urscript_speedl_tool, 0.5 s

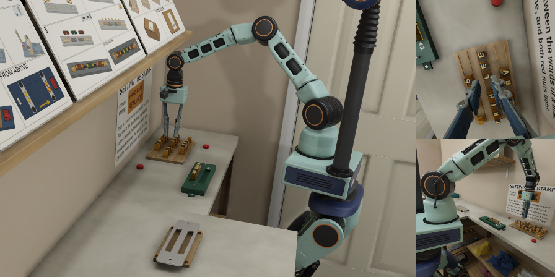R -71 743 2063, 1 100 -1, -99 1 16, 24. Base. Camera 1665, 3 35 94, 100 -10 0

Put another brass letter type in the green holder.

speedl(in_tool([-0.144, 0.087, 0.046, -0.01, -0.01, -0.02]), a=5)
rq_move(210)
set_base([0.000, 0.000, 0.000])
